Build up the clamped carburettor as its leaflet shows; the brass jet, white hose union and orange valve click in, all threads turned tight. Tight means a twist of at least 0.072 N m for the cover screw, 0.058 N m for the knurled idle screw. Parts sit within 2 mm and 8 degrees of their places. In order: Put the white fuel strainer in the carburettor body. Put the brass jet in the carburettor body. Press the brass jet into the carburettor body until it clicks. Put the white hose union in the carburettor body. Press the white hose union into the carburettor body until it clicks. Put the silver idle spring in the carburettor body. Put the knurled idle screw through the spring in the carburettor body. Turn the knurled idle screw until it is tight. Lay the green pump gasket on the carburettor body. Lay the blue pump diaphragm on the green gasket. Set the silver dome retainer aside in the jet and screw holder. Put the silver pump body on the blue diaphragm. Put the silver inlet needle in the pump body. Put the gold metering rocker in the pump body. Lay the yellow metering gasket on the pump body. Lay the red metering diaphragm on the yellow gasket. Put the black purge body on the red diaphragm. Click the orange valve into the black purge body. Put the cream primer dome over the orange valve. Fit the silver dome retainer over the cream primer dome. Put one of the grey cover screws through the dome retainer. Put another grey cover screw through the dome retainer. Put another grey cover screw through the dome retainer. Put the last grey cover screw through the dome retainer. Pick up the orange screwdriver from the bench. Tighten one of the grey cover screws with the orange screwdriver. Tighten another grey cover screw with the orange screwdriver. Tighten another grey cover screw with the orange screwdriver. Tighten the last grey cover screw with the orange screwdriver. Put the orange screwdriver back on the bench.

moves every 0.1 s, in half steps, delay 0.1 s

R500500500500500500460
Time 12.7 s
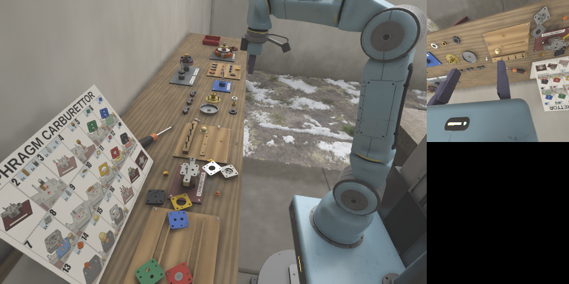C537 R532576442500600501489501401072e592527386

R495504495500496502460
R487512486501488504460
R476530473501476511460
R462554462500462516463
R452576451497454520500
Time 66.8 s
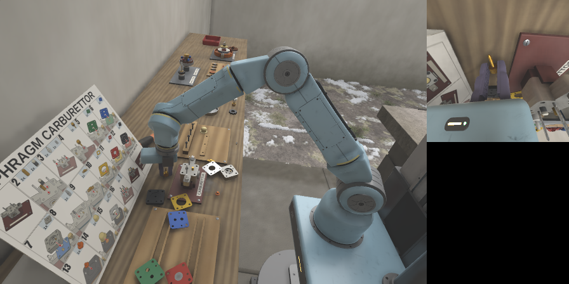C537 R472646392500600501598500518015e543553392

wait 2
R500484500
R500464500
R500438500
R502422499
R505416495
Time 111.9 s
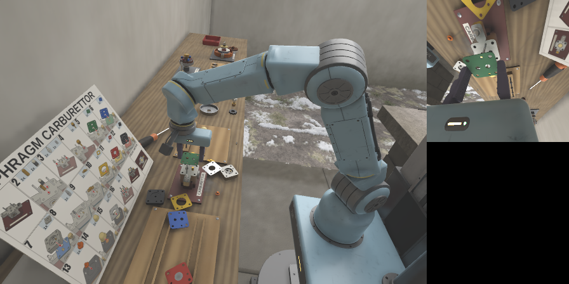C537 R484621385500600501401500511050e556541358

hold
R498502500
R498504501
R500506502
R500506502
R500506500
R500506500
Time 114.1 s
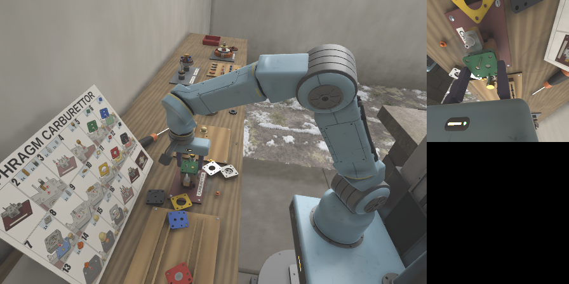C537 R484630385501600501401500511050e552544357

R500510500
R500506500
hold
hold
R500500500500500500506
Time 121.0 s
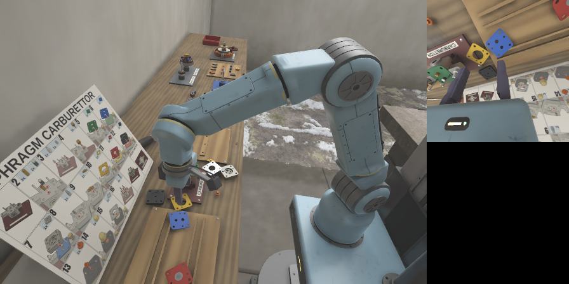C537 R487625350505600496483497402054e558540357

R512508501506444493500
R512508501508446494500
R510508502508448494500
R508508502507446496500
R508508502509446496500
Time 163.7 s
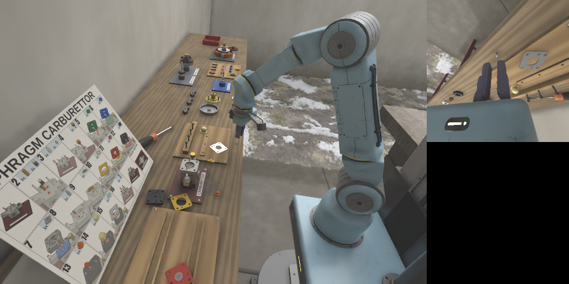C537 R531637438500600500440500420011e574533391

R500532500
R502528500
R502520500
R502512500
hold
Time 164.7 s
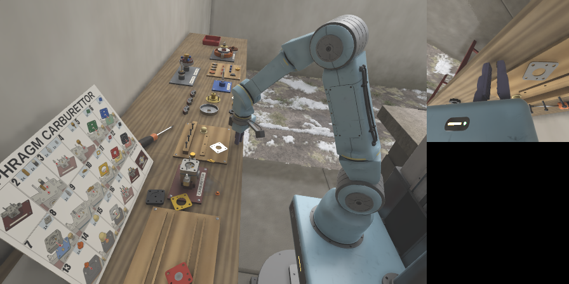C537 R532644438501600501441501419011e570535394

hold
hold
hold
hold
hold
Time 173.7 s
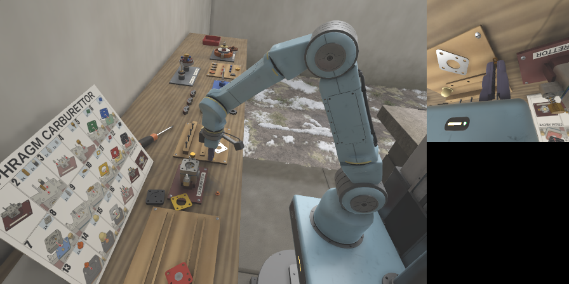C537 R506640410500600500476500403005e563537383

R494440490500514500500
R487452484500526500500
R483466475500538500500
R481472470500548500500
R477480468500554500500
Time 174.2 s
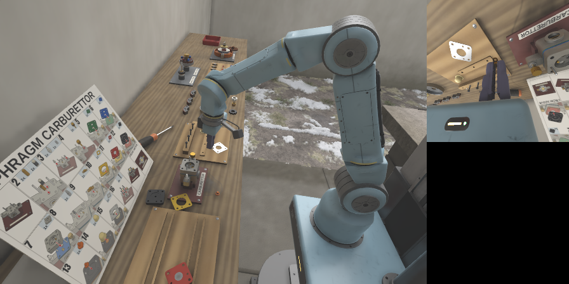C537 R504626406500600501458500409005e569533379

R475486467500556500500
R477490468500556500500
R478490466500556500500
R478490466500554500500
R477490468500554500500
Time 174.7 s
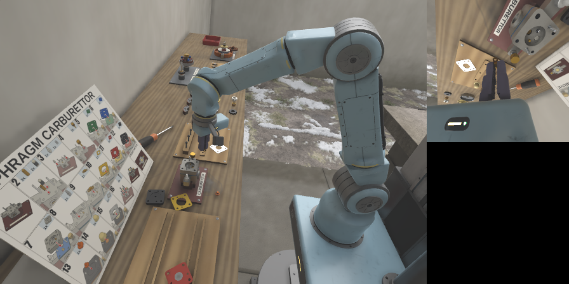C537 R498622397500600501418501442005e567534373

R477492468500556500500
R480492466500554500500
R479496468500552500500
R481500470500548500500
R485506478500538500500
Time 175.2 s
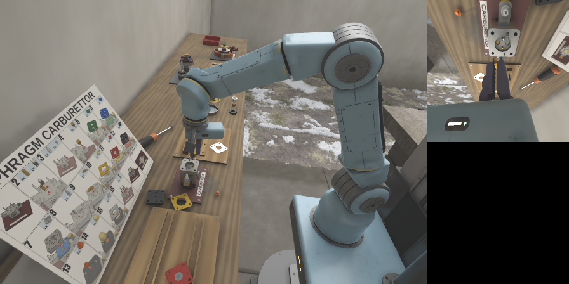C537 R492620388500600502401500489005e564536367

R489512485500526502500
R494522492500514502500
R499528498500506500500
R500518500
R500506500
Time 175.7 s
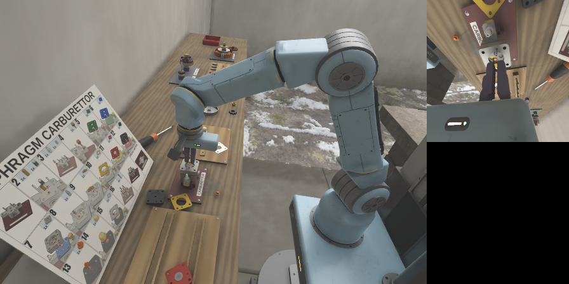C537 R489624384500600502401500511005e560538364

Re498502493
hold
hold
hold
R500504500
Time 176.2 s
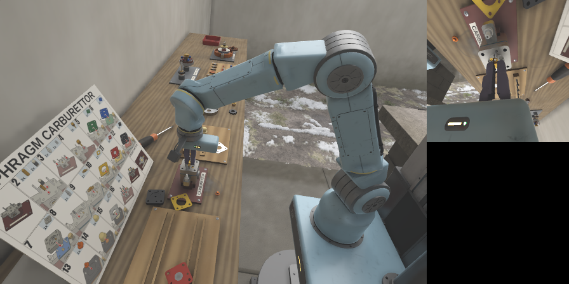C537 R489625384500600502401500511005e560538363

R502506500
R502506500
R500504500
R498504500
R500506500
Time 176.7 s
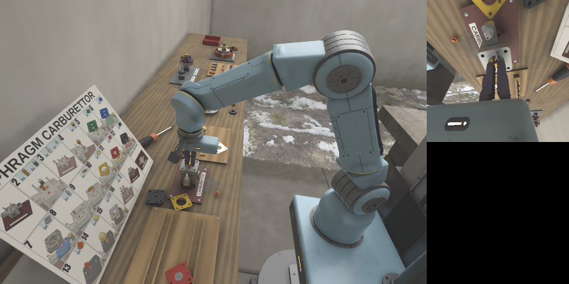C537 R489626384500600502401500511005e560538363

hold
hold
hold
R500500500500500500506
hold
hold
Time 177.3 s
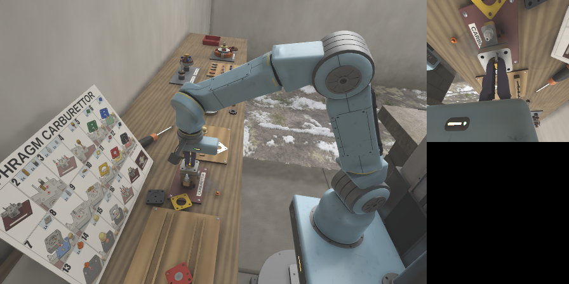C537 R489627384500600501401500511006e559538363

hold
R498498500
hold
hold
hold
R500482500
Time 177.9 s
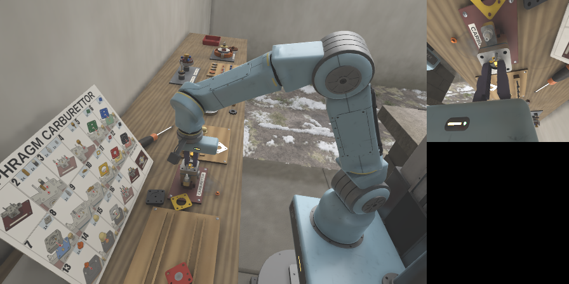C537 R489627384500600501401500511012e559538363

R500466500
R500462498500496500500
R499466496500490500540
R499476489500478500540
R499486485500466500540
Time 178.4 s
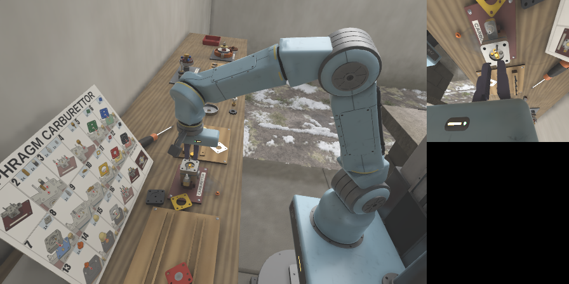C537 R489619384500600501400500508015e562537363

R497492481500456498531
R498492477500448500500
R498496475500444500500
R498496475500442500500
R496498474500444500500
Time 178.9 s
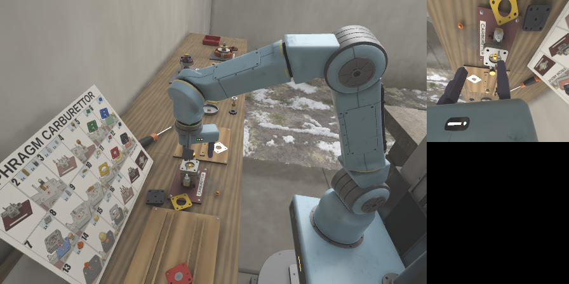C537 R489617378500600501406500466058e564536364

R498498475500444500500
R498498475500444500500
R498498475500444500500
R498498475500444500500
R498500475500442498500
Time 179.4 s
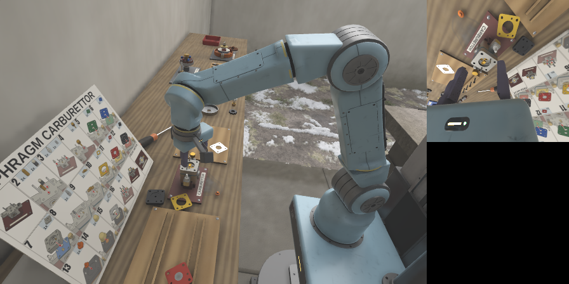C537 R488616371499600501437501423058e564535365

R498500475500444498500
R498500475500444500500
R498500475500444500500
R498502475500444500500
R498506475500444500500
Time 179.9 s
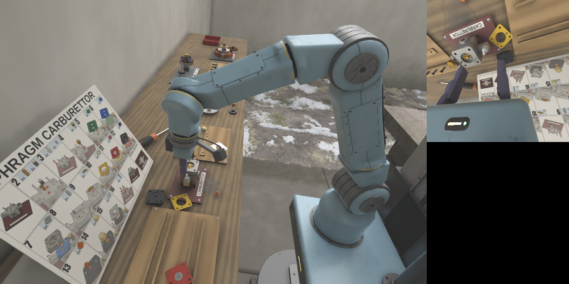C537 R487616365500600501486501401058e564536365

R498510477500444500500
R498518477500448500500
R497524479500454500500
R499532485500464500500
R500544492500476498500
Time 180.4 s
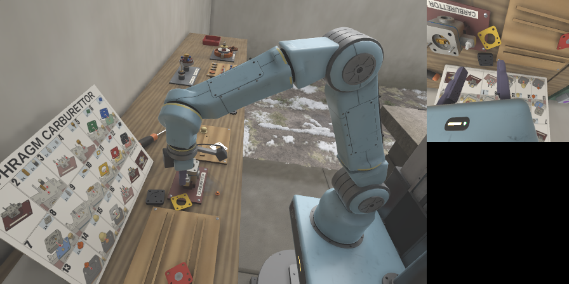C537 R487620358500600501535501406058e562537366

R499562496
R499574498500496500500
R500564500
R501546502
R500524502
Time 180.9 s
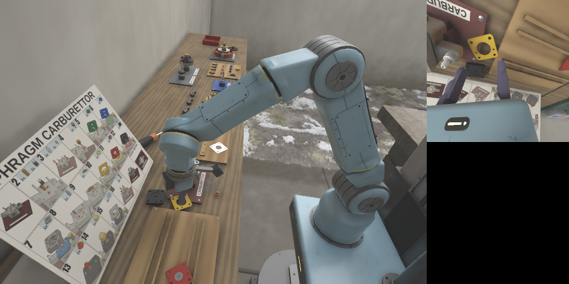C537 R486634357501600501546501411058e555541366

hold
R500500500
hold
R500502500
R499512498
R497524497498502501500
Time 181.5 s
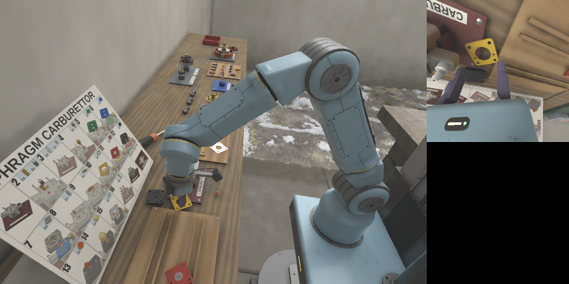C537 R486639357500600501545501411058e554542366

R497526497
R498524501
R500516502
R499510504
hold
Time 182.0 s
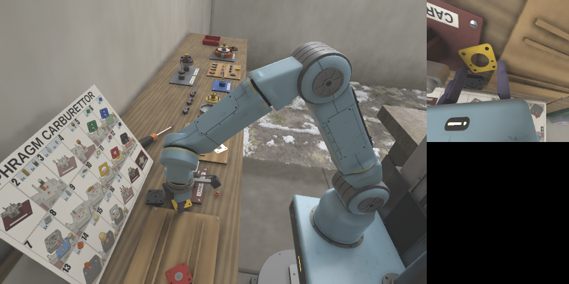C537 R486645357500600500545500411058e551544366

hold
R500502500500500500489
hold
hold
hold
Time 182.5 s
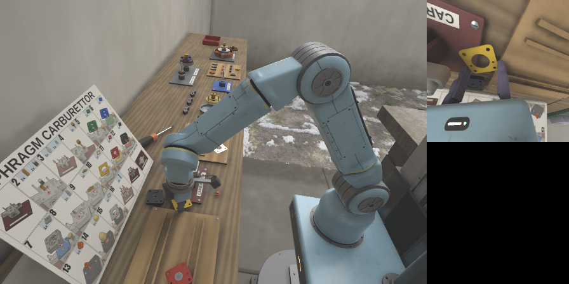C537 R486645357499600500545500411050e551544366

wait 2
R500490492
R498476483
R499460479
R498450483
R499444489
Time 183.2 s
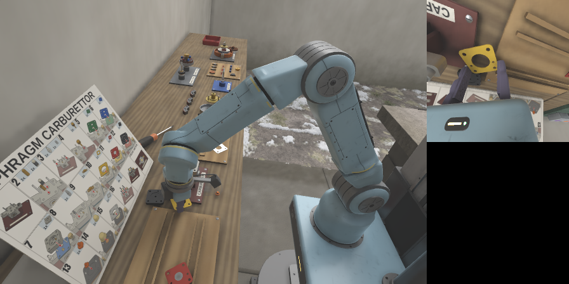C537 R486640354499600500545500410050e553543365

R500442494
R500442500500502498500
R500446510500508498500
R501452529500518500500
R503460548500530500500
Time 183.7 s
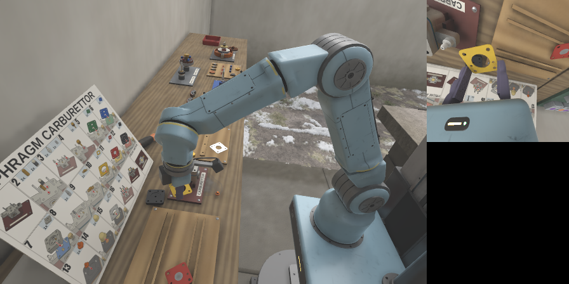C537 R485625354500600501542501409050e559539365

R504474567498544500500
R503488581500554500500
R503496579500552500500
R502500566500544500500
R501510546500530500500
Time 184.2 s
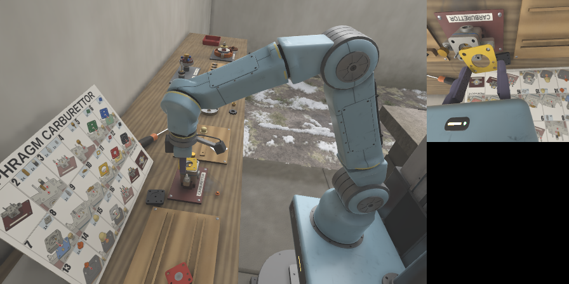C537 R486619369500600500508500400050e562536369

R500518525500516500500
R500514508
hold
hold
R500500500
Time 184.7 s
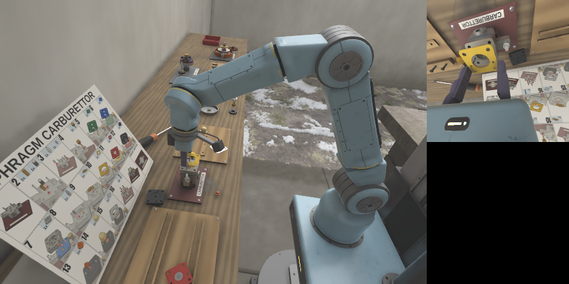C537 R486621378500600500488500401050e561537371

hold
R500502500
R498506500502498500500
R498506500
R498506500500498500500
R500506500
R500506500
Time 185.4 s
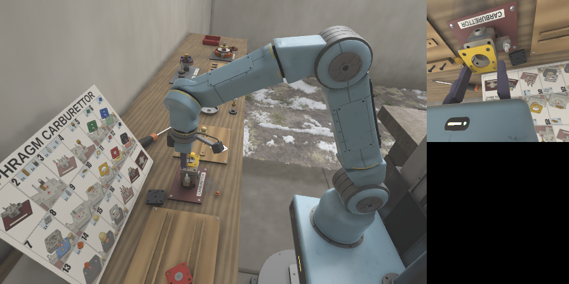C537 R486622378500600501490501401050e561537371

R500508500
R500510500
R500510500
R500506500
hold
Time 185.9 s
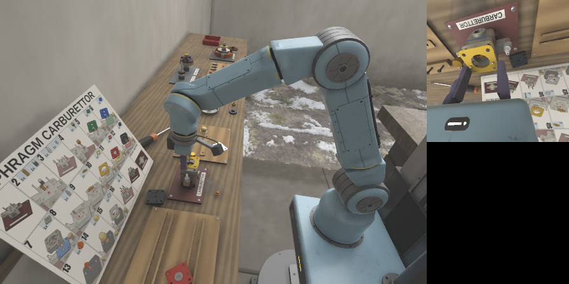C537 R486624378500600501490501401050e560538371

hold
hold
R500500500500500500510
R500500500500500500506
hold
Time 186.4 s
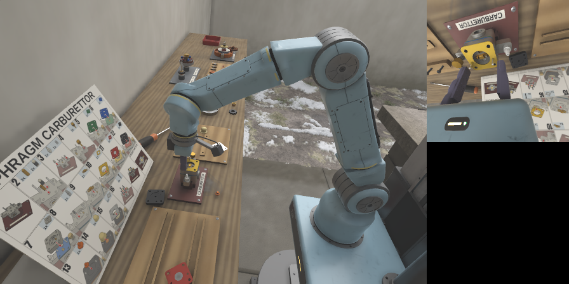C537 R486625378500600501490500401056e560538371

hold
R500498498
hold
R500498498
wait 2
R500482500
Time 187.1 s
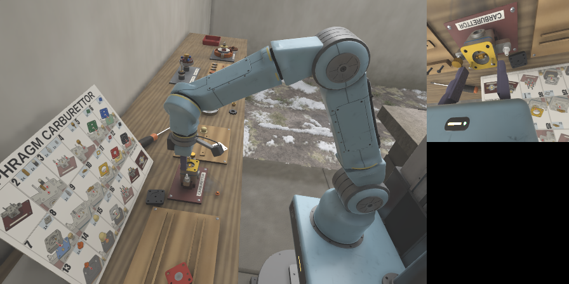C537 R486625378500600501490501401056e560538371

R500466498
R502460492500498500500
R500466482498496500500
R504484458499490498500
R507502432497484495500
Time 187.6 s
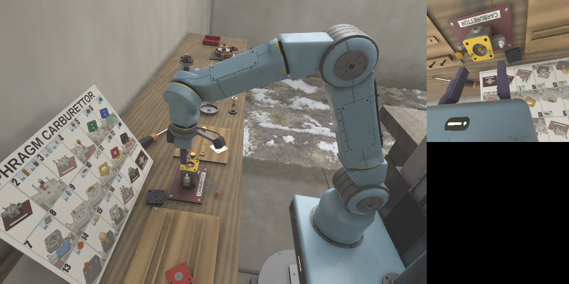C537 R486617375500600500492500400056e563536370

R510518403496476493500
R511526387496472493500
R513530382496472493500
R513530382496472491500
R513530382496472491500
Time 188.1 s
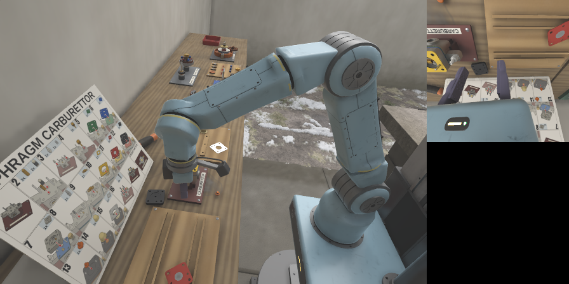C537 R489621350506600497513497401056e560538363

R513528380496472491500
R514528384496472491500
R512528386498472491500
R511528404500476494500
R510528428499482496500
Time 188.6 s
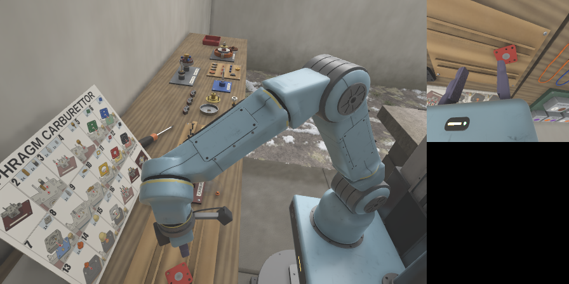C537 R493630315516599498540492409056e553545351

R509530457499490496500
R506528483
R503518497
hold
hold
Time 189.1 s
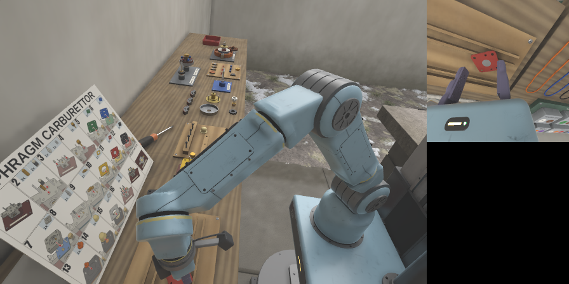C537 R495636307518598499546491411056e549549345

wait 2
R500512500500500502500
R502524500
R504528499
R504524499
R502518500
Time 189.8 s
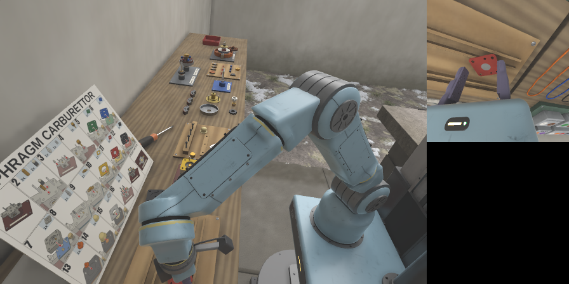C537 R495640307518598499546491411056e548550345

R500510502
R500504502
hold
hold
R500500502500500500491
hold
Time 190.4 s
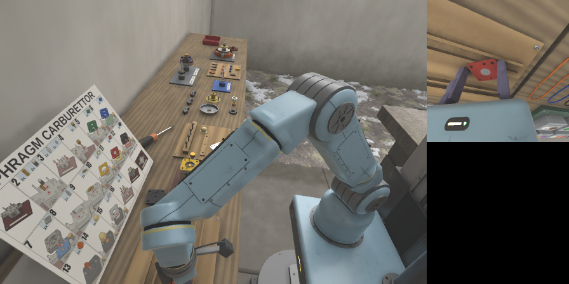C537 R495643308518598499546491412056e547551344

hold
hold
hold
hold
R496486501
R493474504500504500500
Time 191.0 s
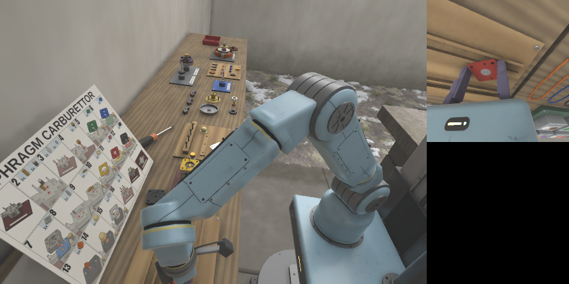C537 R495643308518598499546491412050e547551344

R492470517500514502500
R493476529500526502500
R493476546501540504500
R490476557501550504500
R490478566501556504500
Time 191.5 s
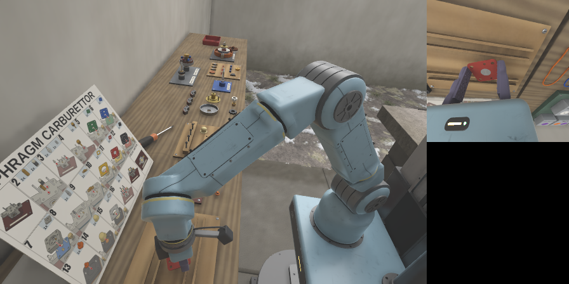C537 R493635316514599495523492403050e551547348

R489480567503556503500
R489478567503558503500
R489478569503558503500e524482512
R489478569503558503500
R489478567503558503500
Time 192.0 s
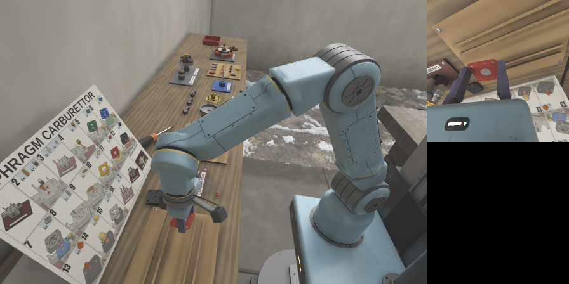C537 R490630334507599491470494405050e557541354

R487480569503558503500
R488478571506558501500
R489478567506558501500
R489480567506558501500
R488478571504558501500
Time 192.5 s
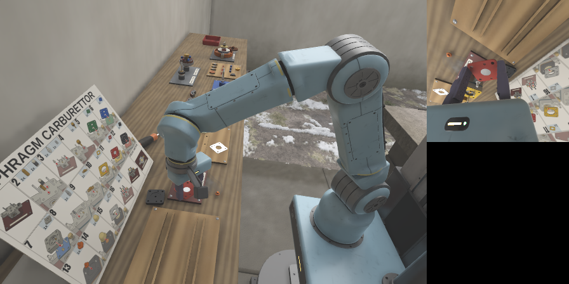C537 R487624353500600494425496434050e561538357

R489478569504558499500
R491478570504558499500
R491480568504556499500
R492482566505554497500
R491488562505550497500
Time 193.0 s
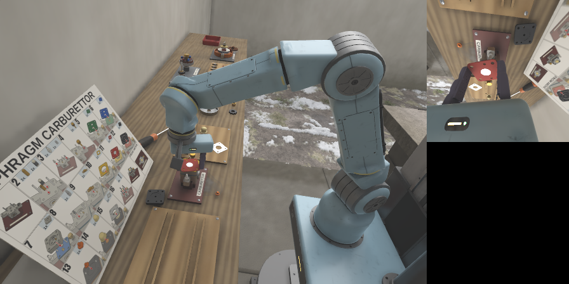C537 R484618372499600498401498483050e561538360

R492498549502542499500
R496508534502528499500
R498522518502514499500
R499530506500506500500
R500520500
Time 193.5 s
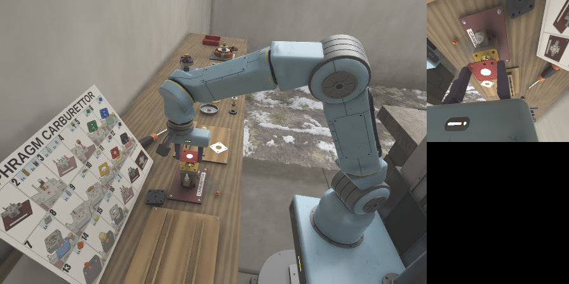C537 R483620382500600501401500511050e557540361

hold
R500500498
hold
hold
R502504500
R501506502502500499500
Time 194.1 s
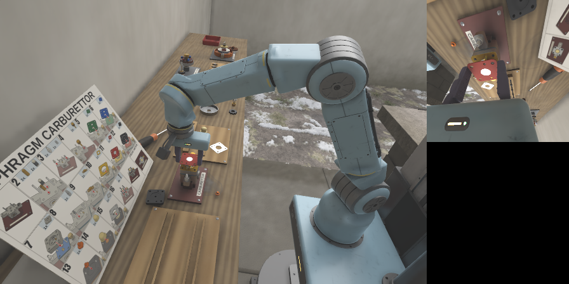C537 R483622382500600500401500512050e557540361

R500506502
R500506500
R500506500
R500506500
R500508500
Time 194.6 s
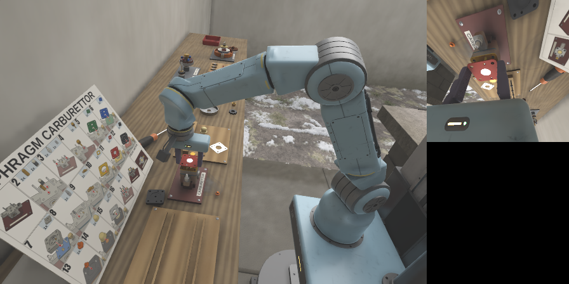C537 R483623382500600502401500512050e556541360

R500500500
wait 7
R500502500
R500504500
hold
R500506500
R500504500
hold
hold
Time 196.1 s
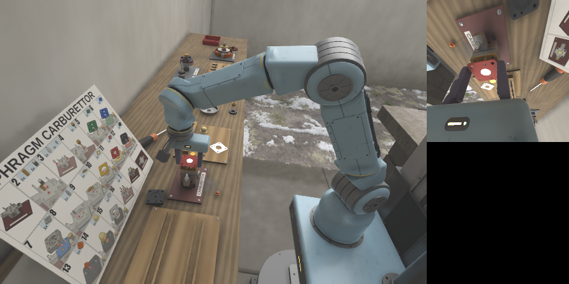C537 R483623382501600501401500512050e556541360

R500504502
R501504502
R502502500
R502504499
R499502498
R498502500
R498504500
R498504500500498500500
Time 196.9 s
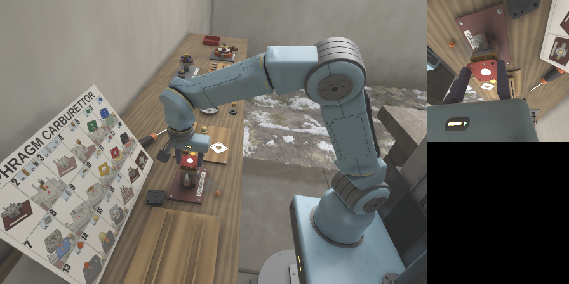C537 R483624382501600502401500511050e556541360

R500504500
hold
R500504500
hold
R500504500
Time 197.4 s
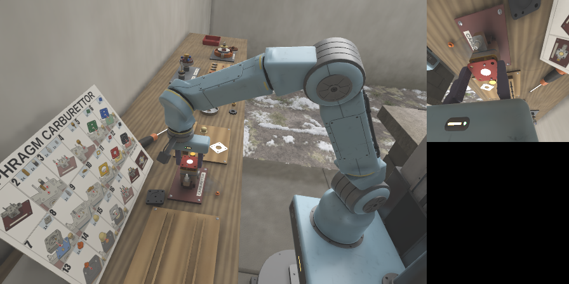C537 R483625382501600502401500511050e555541360

hold
R500504500
hold
R498504500
hold
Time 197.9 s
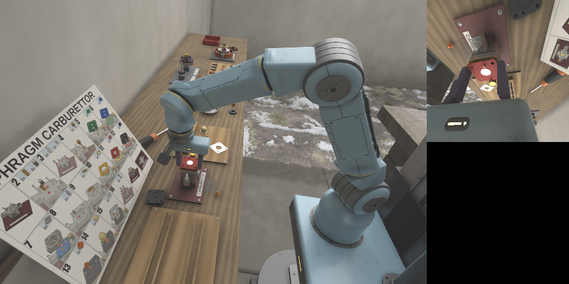C537 R483626382501600502401500511050e555541360

R500504500
R500504500
R500504500
hold
R500504500
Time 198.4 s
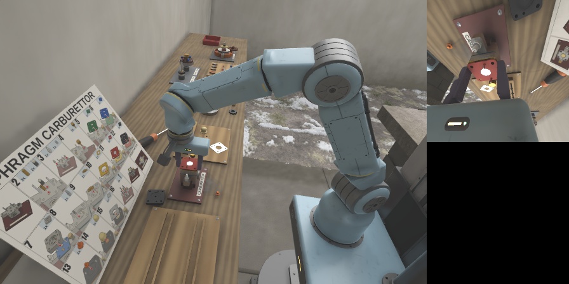C537 R483626382501600502401500511050e555542360

R500504500
R500504500
R500504500
R500506500
R500504500500500498500
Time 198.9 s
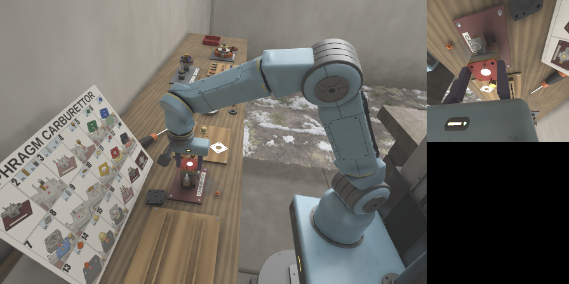C537 R483627382501600502401501511050e555542360

hold
hold
R500502500498500500500
R500502500499500498500
R500500500502500500500
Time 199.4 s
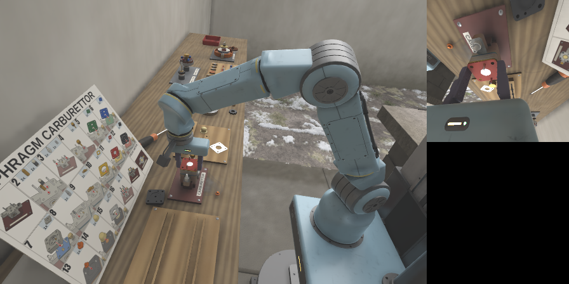C537 R484627382503600501401503511050e554542360

hold
hold
hold
hold
R500500500500500500506
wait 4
